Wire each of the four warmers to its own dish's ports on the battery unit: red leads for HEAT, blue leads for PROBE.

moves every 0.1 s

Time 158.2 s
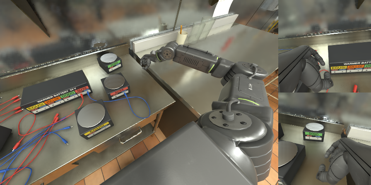C552 R507599376450585483465498594010t514524590i515555591m505536563r492534555l482532550e597564314 L360587294534584543576502435010t515476590i514445592m505464562r492466555l482467550e379548186 E470551

B506556501
B507561501
B507565501
B507567501
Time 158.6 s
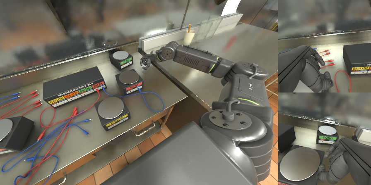C552 R507599376450585483465498594010t514524590i515555591m505536563r492534555l482532550e597564314 L360587295534584543576502435010t515476590i514445592m505464562r492466555l482467550e379547187 E470551

B508568501
B508568501
B507566501
B507564501
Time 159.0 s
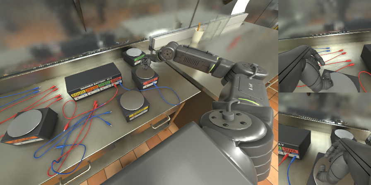C551 R508599376450585483465498594010t514524590i515555591m505536563r492534555l482532550e598564315 L360587295534584543576502435010t515476590i514445592m505464562r492466555l482467550e380547187 E470551

B507561501
B506557501
L502499500 B505551501
B505545501
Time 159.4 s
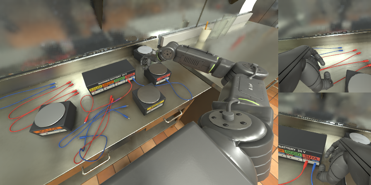C551 R508599377450585483465498594010t514524590i515555591m505536563r492534555l482532550e598564315 L361587295534584543576502435010t515476590i514445592m505464562r492466555l482467550e381547187 E470551

B504538501
B503530501
B502521501
B502512500
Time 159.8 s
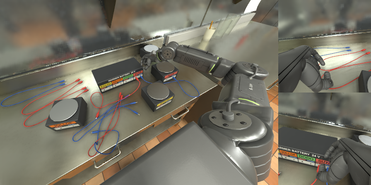C551 R508598377450585483465498594010t514524590i515555591m505536563r492534555l482532550e599564315 L361587295534584543576502435010t515476590i514445592m505464562r492466555l482467550e381547187 E470551

hold
hold
hold
hold
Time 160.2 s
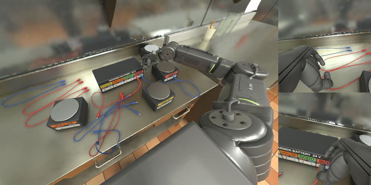C552 R508599376450585483465498594010t514524590i515555591m505536563r492534555l482532550e597564314 L360587295534584543576502435010t515476590i514445592m505464562r492466555l482467550e379547187 E470551

hold
R489510490500494500500
R479523482500487499500
R467537471500479499500
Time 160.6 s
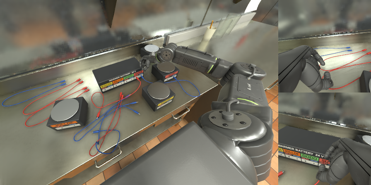C551 R505601374451585481460498592010t514524590i515555591m505536563r492534555l482532550e596565315 L360587295534584543576502435010t515476590i514445592m505464562r492466555l482467550e380547187 E470551

R457543463501473498500
R450542457501469498500
R445537452501466498500
R441526449501464499500
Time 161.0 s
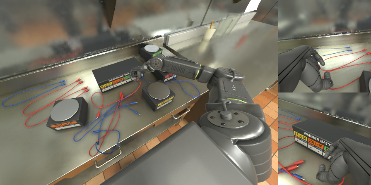C551 R493613364460586469438499578010t514524590i515555591m505536563r492534555l482532550e587574319 L360587295534584543576502435010t515476590i514445592m505464562r492466555l482467550e380547187 E470551

R439516448501463499500
R438507447502463499500e443520519
R438502446502462499500e438515518
R438500445502462499500
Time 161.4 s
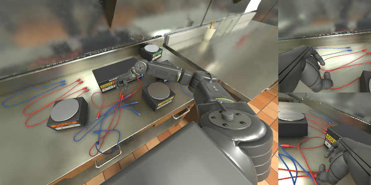C551 R471619345478587456410499543010t514524590i515555591m505536563r492534555l482532550e571582325 L361587295534584543576502435010t515476590i514445592m505464562r492466555l482467550e380547187 E470551

R438499445502462499500
R438500445503462499500
R440502447503463499500
R450512455502469500500
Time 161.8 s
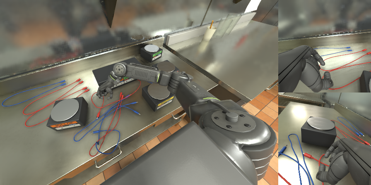C551 R455620330497588453400500507010t514524590i515555591m505536563r492534555l482532550e547585328 L361587295534584543576502435010t515476590i514445592m505464562r492466555l482467550e380547187 E470551

R462524465502477500500
R478532478501486501500
R491533489
R498524496
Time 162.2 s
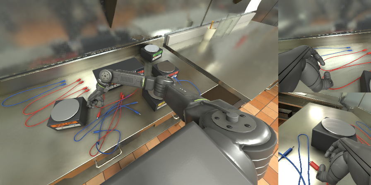C551 R443628320509589455402500481010t514524590i515555591m505536563r492534555l482532550e533589326 L361587295534584543576502435010t515476590i514445592m505464562r492466555l482467550e381547187 E470551

hold
R501505499
hold
hold
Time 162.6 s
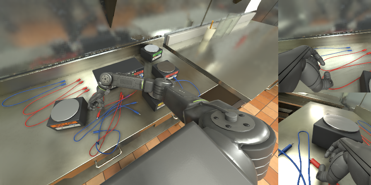C551 R442632320509589455402500481010t514524590i515555591m505536563r492534555l482532550e532590325 L361587295534584543576502435010t515476590i514445592m505464562r492466555l482467550e380547187 E470551

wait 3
R502499500
hold
R502499500
hold
hold
R502502497500506500500e507499502
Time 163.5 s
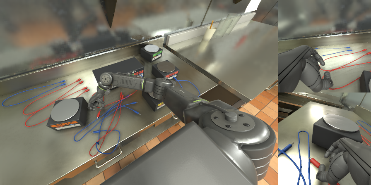C551 R443632320508589455402500481010t514524590i515555591m505536563r492534555l482532550e533590325 L361587295534584543576502435010t515476590i514445592m505464562r492466555l482467550e380547187 E470551

R503505495500513500500
R503508492500518500500
R503511491500520500500
R503514491500518500500
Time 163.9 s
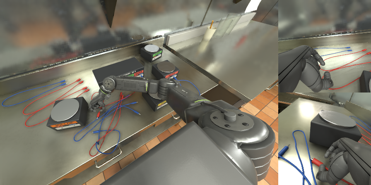C551 R443634318501589455400501499010t514524590i515555591m505536563r492534555l482532550e538591325 L361587295534584543576502435010t515476590i514445592m505464562r492466555l482467550e380547187 E470551

R502516493500514501500
R502516495
R502514497500504500500
R501509499
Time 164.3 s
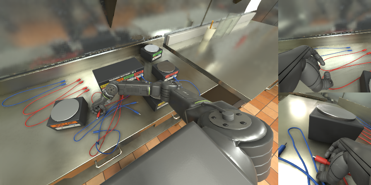C551 R443639316496589455400500509010t514524590i515555591m505536563r492534555l482532550e541594324 L361587295534584543576502435010t515476590i514445592m505464562r492466555l482467550e380547187 E470551

hold
hold
hold
hold
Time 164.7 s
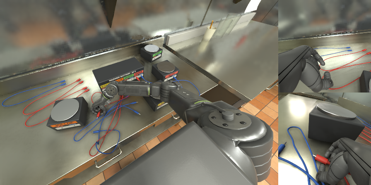C551 R442640316496589455400501509010t515523590i515555591m505536563r492534555l482532550e541594323 L361587295534584543576502435010t515476590i514445592m505464562r492466555l482467550e380547187 E470551

Rt500501501i500499501
R502500499t500505500i500496500
hold
R502499499i501495500
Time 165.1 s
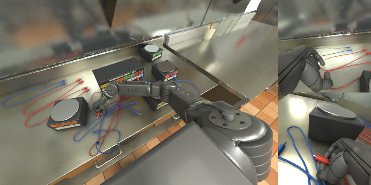C551 R443640316496589455400501509006t515526590i515553591m505536563r492534555l482532550e541594323 L361587295534584543576502435010t515476590i514445592m505464562r492466555l482467550e380547187 E470551

R501497500i501495500
R501493500
R501487500t500499499i500499499
R501480499t500503498i500496498m500500499r500500499
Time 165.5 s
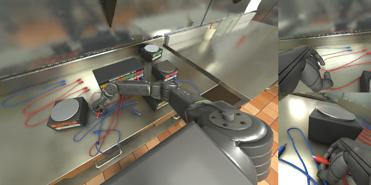C551 R443638316496589455400501509004t515527591i516550592m505536563r492534555l482532550e541594324 L361587295534584543576502435010t515476590i514445592m505464562r492466555l482467550e380547187 E470551

R501473499t501507497i501492496m500500497r500500497l501500498
R501470499t501508497
R501476499t501508497i502492496m500500497
R502486500m500500497r500500498l501500498
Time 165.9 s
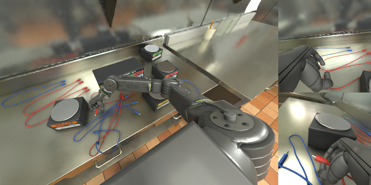C551 R443630316496589455400500509002t515528590i516548591m505537559r492534552l483532548e542591326 L361587295534584543576502435010t515476590i514445592m505464562r492466555l482467550e380547187 E470551

R502493500r500500498
Rm500500497r500500498l500500498
hold
Rm500500497r500500498l500500498
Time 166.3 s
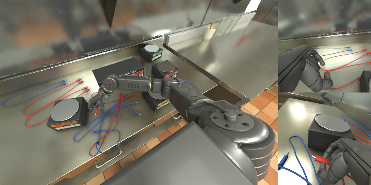C551 R443629316496589455400500509002t515528590i517548591m505537556r492534550l482532546e542590326 L361587295534584543576502435010t515476590i514445592m505464562r492466555l482467550e380547187 E470551

R501497499
R501483500
R503465500500501500500t501508496i500492496m500501498r500501498l500501499
R512446504500506500500e512475513
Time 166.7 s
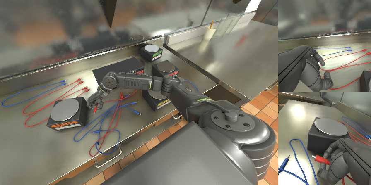C551 R443623316496589455400501510002t515528590i516548591m505537553r492534548l482533544e542589327 L361587295534584543576502435010t515476590i514445592m505464562r492466555l482467550e380547187 E470551

R523435508501513499500
R538437515501522497500
R550446519501529496500
R558460523500535495500t501508497r499501499l500501499
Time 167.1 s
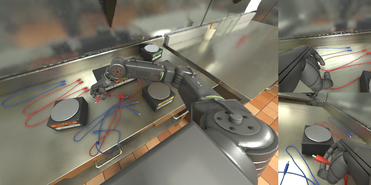C551 R452606320490590458404502529002t515528590i515548591m505538553r492534548l482533544e553579331 L361587295534584543576502435010t515476590i514445592m505464562r492466555l482467550e380547187 E470551

R562473525500538494500
R565484526499540494500
R566492526499540494500
R566497527498540494500
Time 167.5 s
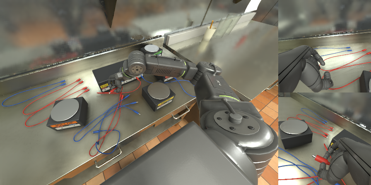C551 R471599329478591464425508565002t515528590i515548591m505538553r491535547l482534543e573572328 L361587295534584543576502435010t515476590i514445592m505464562r492466555l482467550e380547187 E470551

R566499527498540494500
R566499527497540494500
R566500527496541494500
R566500527496541494500
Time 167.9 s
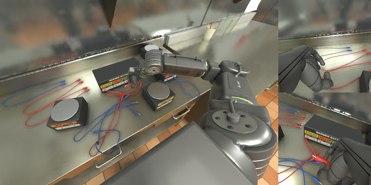C551 R493599338469591474465515593002t515528590i515548591m505538553r491535547l482534543e589567321 L360587295534584543576502435010t515476590i514445592m505464562r492466555l482467550e380547187 E470551

R566500527495541495500
R566499527495541495500
R566500526495541496500
R566500526495541497500
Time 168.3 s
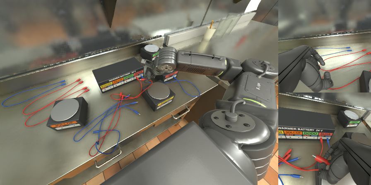C551 R513598347463592484509521597002t515528590i515548591m505538553r491535547l482534543e600560312 L360587295534584543576502435010t515476590i514445592m505464562r492466555l482467550e380547187 E470551

R564500526495539497500
R552500521495532498500
R539500515497524498500
R528500510498517499500
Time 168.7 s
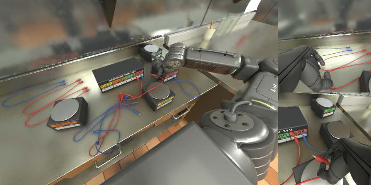C551 R528599354461591492539525589002t515528590i515548591m505538553r491535547l482534543e606554306 L360587295534584543576502435010t515476590i514445592m505464562r492466555l482467550e380547187 E470551

R522500508498513499500
R520499507498512500500
R519499507498512500500
R522500508499513500500
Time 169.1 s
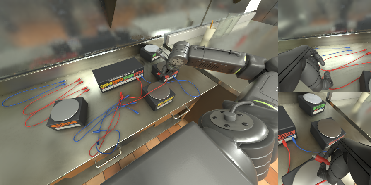C551 R535598357460591496553527581002t515528590i515548591m505538553r491535547l482534543e608552304 L360587295534584543576502435010t515476590i514445592m505464562r492466555l482467550e380547187 E470551

R533503513497520500500
R546508519496528500500
R555517522495535501500
R558527523495537501500
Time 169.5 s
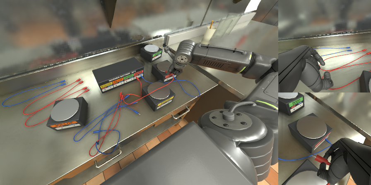C551 R549602363459591504573531560002t515528590i515548591m505538553r491535547l482534543e610550301 L360587295534584543576502435010t515476590i514445592m505464562r492466555l482467550e380547187 E470551

R553543521496533501500
R545557517497528501500
R530565511499518501500
R516565505500510500500
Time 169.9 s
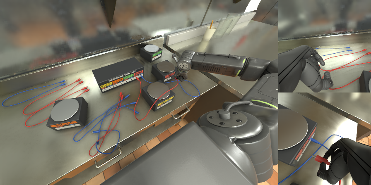C551 R561616368459591511586534537002t515528590i515548591m505538553r491535547l482534543e610551301 L360587295534584543576502435010t515476590i514445592m505464562r492466555l482467550e380547187 E470551

R507557501
R502545499
R501529498
hold
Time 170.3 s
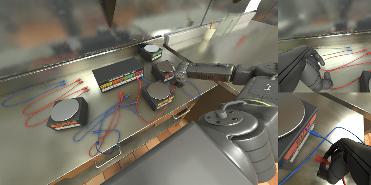C551 R563633369460591513588534534002t515528590i515548591m505538553r491535547l482534543e608556304 L360587295534584543576502435010t515476590i514445592m505464562r492466555l482467550e380547187 E470551

R500505498500500500500
R500501499
hold
hold
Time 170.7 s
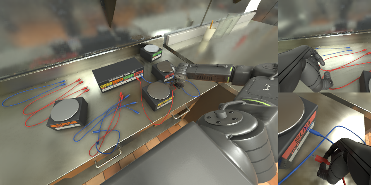C551 R563634369460591513588534534002t515528590i515548591m505538553r491535547l482534543e608557304 L360587295534584543576502435010t515476590i514445592m505464562r492466555l482467550e380547187 E470551

hold
hold
R499499499
hold
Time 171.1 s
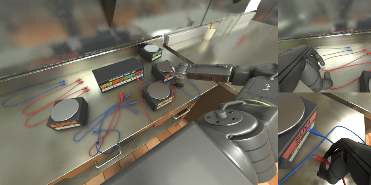C551 R563634369460591513588534534002t515528590i515548591m505538553r491535547l482534543e608557304 L360587295534584543576502435010t515476590i514445592m505464562r492466555l482467550e380547187 E470551

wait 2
R500500499
hold
R502494499504498503500
R503487500509495505500
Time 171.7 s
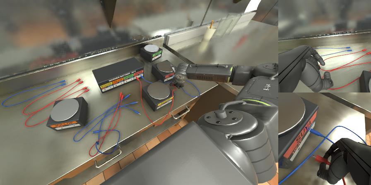C551 R562634369460590513587534535002t515528590i515548591m505538553r491535547l482534543e608556304 L360587295534584543576502435010t515476590i514445592m505464562r492466555l482467550e380547187 E470551

R501481504510495505500
R497480510507496504500
R492485516
R489493520
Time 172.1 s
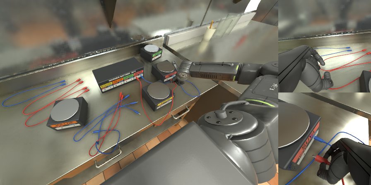C551 R561628373455587519584535542002t515528590i515548591m505538553r491535547l482534543e609553302 L360587295534584543576502435010t515476590i514445592m505464562r492466555l482467550e380547187 E470551

R491504517
R495513511
R498518504
R500519500
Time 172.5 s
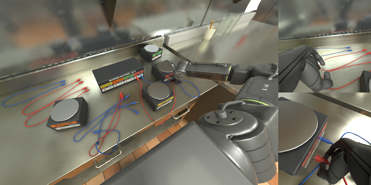C551 R559631376454587519584535542002t515528590i515548591m505538553r491535547l482534543e607557304 L360587295534584543576502435010t515476590i514445592m505464562r492466555l482467550e380547187 E470551

R500514499
hold
hold
hold
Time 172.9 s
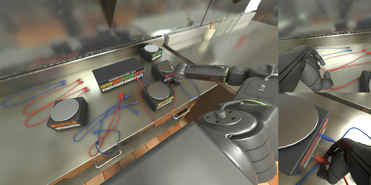C551 R559634376454587519584535542002t515528590i515548591m505538553r491535547l482534543e606559305 L360587295534584543576502435010t515476590i514445592m505464562r492466555l482467550e380547187 E470551

hold
R500500500
R500500501t501511495i502489494r500501500l500501500
R500500502t501512495
R500499502t501512494i502488493
